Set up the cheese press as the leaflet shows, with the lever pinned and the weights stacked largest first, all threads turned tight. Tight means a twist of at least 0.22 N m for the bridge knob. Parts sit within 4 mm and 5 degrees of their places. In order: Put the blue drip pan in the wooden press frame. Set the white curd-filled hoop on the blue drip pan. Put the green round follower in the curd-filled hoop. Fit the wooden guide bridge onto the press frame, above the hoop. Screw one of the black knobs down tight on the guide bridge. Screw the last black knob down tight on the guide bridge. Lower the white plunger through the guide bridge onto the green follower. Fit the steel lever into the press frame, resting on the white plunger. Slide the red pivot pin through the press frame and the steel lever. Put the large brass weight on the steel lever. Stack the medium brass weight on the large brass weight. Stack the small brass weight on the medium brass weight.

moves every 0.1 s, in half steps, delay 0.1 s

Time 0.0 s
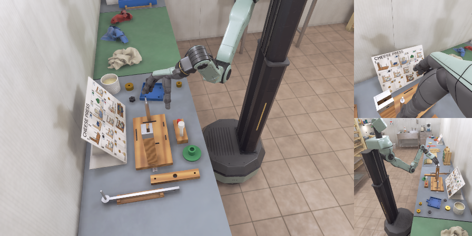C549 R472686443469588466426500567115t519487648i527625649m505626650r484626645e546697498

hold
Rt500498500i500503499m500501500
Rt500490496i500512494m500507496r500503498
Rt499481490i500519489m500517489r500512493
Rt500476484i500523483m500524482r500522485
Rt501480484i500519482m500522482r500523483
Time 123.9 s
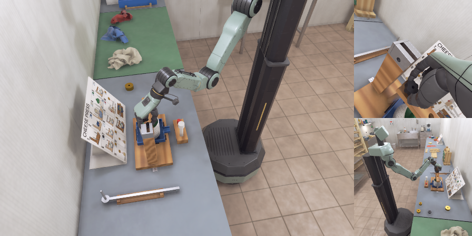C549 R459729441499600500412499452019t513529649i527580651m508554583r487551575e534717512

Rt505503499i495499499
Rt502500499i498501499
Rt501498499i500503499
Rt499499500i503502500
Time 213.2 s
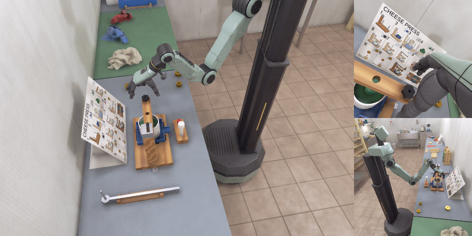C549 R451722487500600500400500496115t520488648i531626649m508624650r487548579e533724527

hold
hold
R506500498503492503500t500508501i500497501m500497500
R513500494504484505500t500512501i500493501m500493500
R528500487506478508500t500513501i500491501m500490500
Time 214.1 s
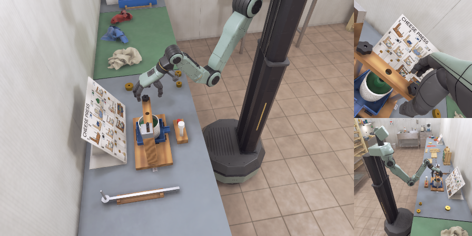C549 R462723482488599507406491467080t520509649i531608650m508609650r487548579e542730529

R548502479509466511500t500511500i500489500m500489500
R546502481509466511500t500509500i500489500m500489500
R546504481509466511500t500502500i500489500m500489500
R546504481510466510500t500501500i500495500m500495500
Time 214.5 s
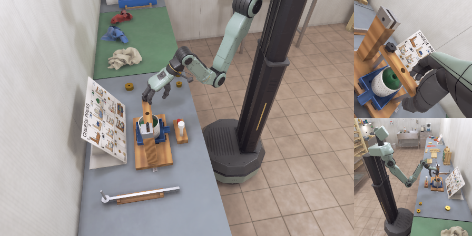C549 R472723478477597510419486443055t520520649i531594650m508594650r487548579e550734532

R546504481509466508500t500502500i500496500m500496500
R545504482508466509500t500499500i500499500m500499500
R545504482509466511500t500505499i500496499m500496499r500500499
R543506480509468511500t500501500i500499500m500499500r500500501
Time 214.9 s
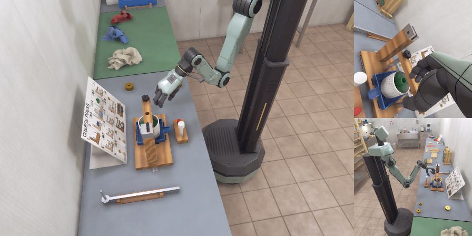C549 R480724475468594509435485425051t520520649i531591650m508591650r487548579e557737536

R543506480509468511500t500503500i500499500m500499500r500500501
R545508482509466511500t500499500i500501500m500501500
R545508482508466509500
R542510482509466508500i500501500
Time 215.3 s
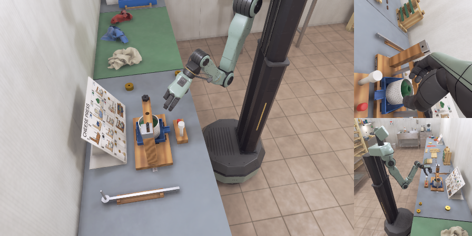C549 R490725470457590506458486410048t520522648i531590650m508590649r487548580e563739539

R541512480509466511500
R541516480509466511500
R539520481509466511500
R536522481509466511500
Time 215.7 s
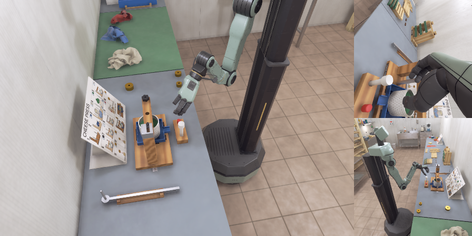C549 R499728466449586500484491402049t520522648i531590650m508590649r487548580e567740543

R532530482510466510500
R523540484508468509500
R513546484508470509500
R500542490506476508500
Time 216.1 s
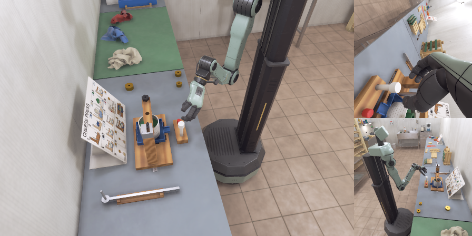C549 R504735461443582493509497400049t520522648i531590650m508590649r487548580e571742547

R492534496504484505500
R494520499
R497506500
hold
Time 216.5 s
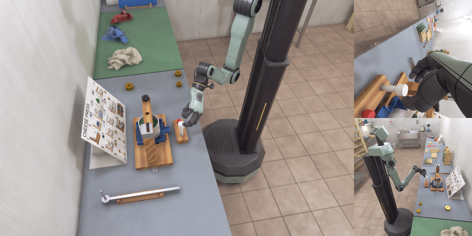C549 R503741460441580489519500402049t520522648i531590650m508590649r487548580e572742549

R500500500
R500502500
R494514499500498500500
R487526497
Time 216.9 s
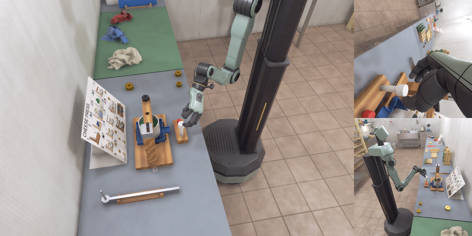C549 R503742460441580488520500402049t520522648i531590650m508590649r487548580e572742550

R485534497
R485536497
R487530497
R492518499
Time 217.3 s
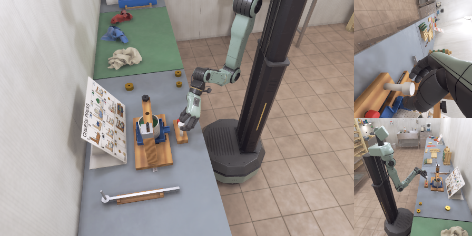C549 R500749459441580488520500402049t520522648i531590650m508590649r487548580e573742551

R496508501
hold
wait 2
Rt500503500i500497500m500497500
Rt500505500i500496500m500496500
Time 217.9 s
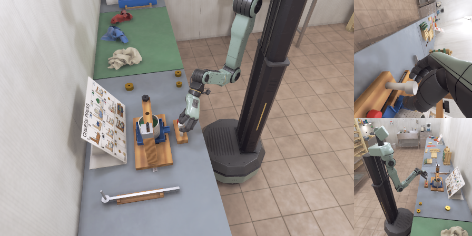C549 R499751459441580488520500402049t520522648i531590650m508590649r487548580e573742551

Ri500496500m500496500
Rt500504500i500496500m500496500
Rt500503500i500496500m500496500
Rt500503500i500496500m501496500
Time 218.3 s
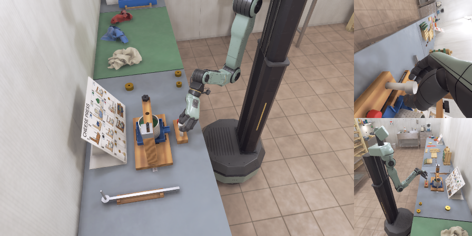C549 R499751459441580488520500402038t520527648i531585650m508585649r487548580e573742551

Rt500503500i500496500m501496500
Rt500503500i500496500m500496500
Rt499503500i500496500m500496500
Rt499500500i500496500m500496500
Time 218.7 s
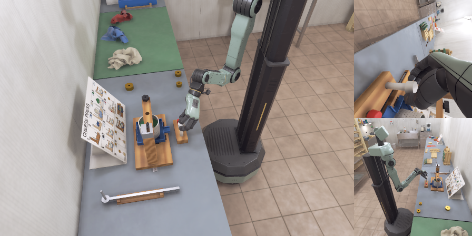C549 R499750459441580488520500402031t520530648i531580650m508580649r487548580e573742551

Ri500501500m500501500
Rt501511498i499497499m500497499r500500498
Rt502522495i499492498m499493497r500500496
Rt503526492i499488496m499488495
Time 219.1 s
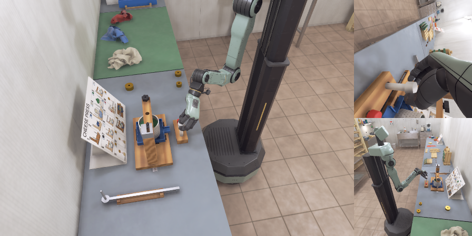C549 R499751459441580488520500402027t520533648i531579650m508579650r487548578e573742551

R500494500i498487496r500500496
R500484500t502524493i498486496m500486495r500500497
R500476500r500500497
R501474502r500501497
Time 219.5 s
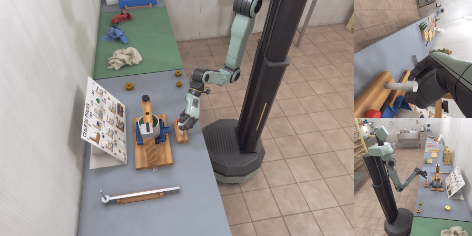C549 R499748459441580488520500402026t520533648i531578650m509578649r487548574e572742550

R500472500t502525492m499487495r500501497
R500472500
R500472500r500501497
R500470500
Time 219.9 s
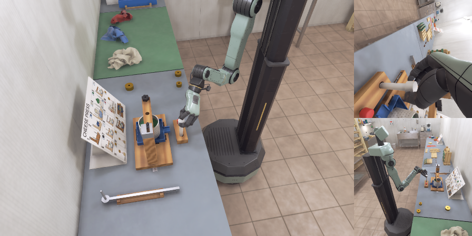C549 R499742459441580488520500402026t520533648i531578650m508578649r487550570e570742548

R500476500
R500488500r500501498
hold
hold
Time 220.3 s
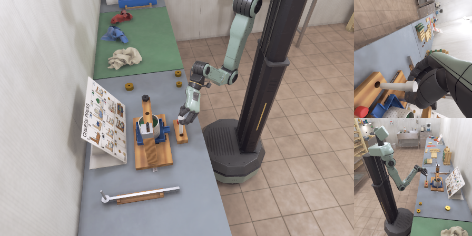C549 R499738459441580488520500402026t520533648i531578650m508578649r487551568e569741546

R488484502
R474466503
R455444505500502497500
R442428508
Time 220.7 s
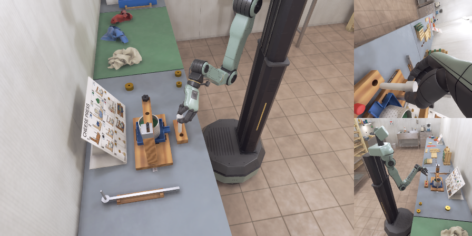C549 R496734460441580488520500402026t520533648i531578650m508578649r487551567e563739541

R434420510
R434420510500502500500
R434420510500502497500
R432420508500502497500
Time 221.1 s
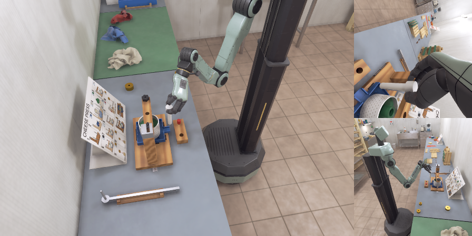C549 R479714462443581489519500402026t520533648i531578650m508578649r487551567e545731531

R431422510
R426428511500504500500
R422446512502504499500
R425468512
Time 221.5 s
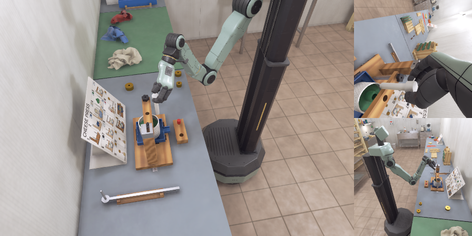C549 R465700464443582490517500401026t520533648i531578650m508578649r487551567e527720525

R451504509500502500500
R481528502
R497526500
hold
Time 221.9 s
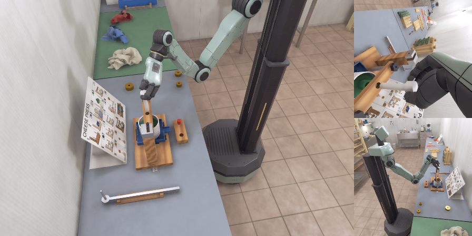C549 R456702465444582491516500401026t520533648i531578650m508578649r487551567e525719527

hold
hold
hold
R501504502
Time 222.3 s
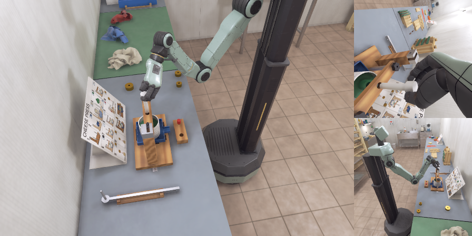C549 R456702465443582491516500401026t520533648i531578650m508578649r487551567e525719527

R501508502
R500512500
R500512500
R500510500
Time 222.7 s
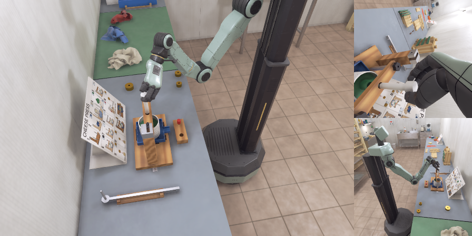C549 R456704465443582491516500401026t520533648i531578650m508578649r487551567e527721528

R500508500
R500510500
R501512502
R501512502
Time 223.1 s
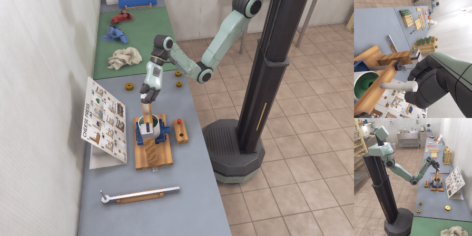C549 R456706465443582491516500401026t520533648i531578650m508578649r487551567e528722528

R500510500
R500510500
R500510500
R500510500
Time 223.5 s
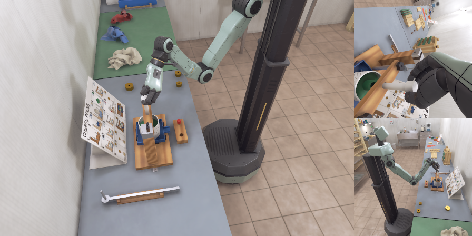C549 R456709465443582491516500401026t520533648i531578650m508578649r487551567e529723529

R500510500
R501510502
R501512502
R500512500
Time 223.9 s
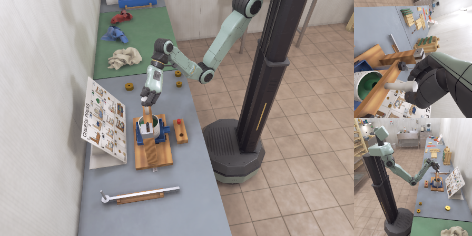C549 R456711465443582491516500401026t520533648i531578650m508578649r487551567e531724530

R500510500
R500508500
R500510500
R500512500
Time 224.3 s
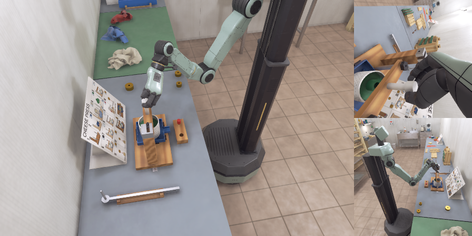C549 R456714465443582491516500401026t520533648i531578650m508578649r487551567e532725531

R500512500
R501510502
R501510502
R500510500t503525492r500501500
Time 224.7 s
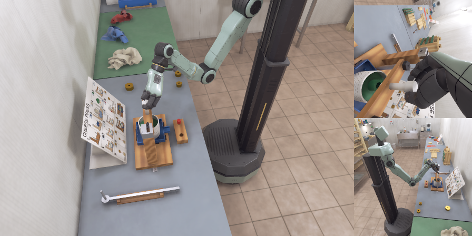C549 R456717465443582491516500401026t520533648i531578650m508578649r487551567e533726532

R500510500
R502510499
R500510500
R500510500
